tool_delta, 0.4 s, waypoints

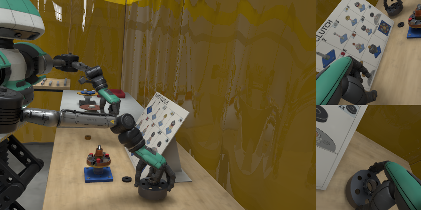R 21 434 865, 1 100 0, 100 -1 -3, 85, tips 15 -2 124, 24 98 125, 6 98 125, -10 42 56, -22 41 51. L -192 344 1283, 0 100 0, -90 0 44, 20, tips 15 -23 124, 15 -71 126, 6 -44 74, -10 -40 66, -22 -39 59. Base. Camera 1337, 2 20 98, 100 -9 0

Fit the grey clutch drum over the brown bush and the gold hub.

R555406411500499527485t502540497i499479501m500481499r500500500l500500500 L500500500500500500499t500499500i500500500m500500499r500500500l500500500 B500500500
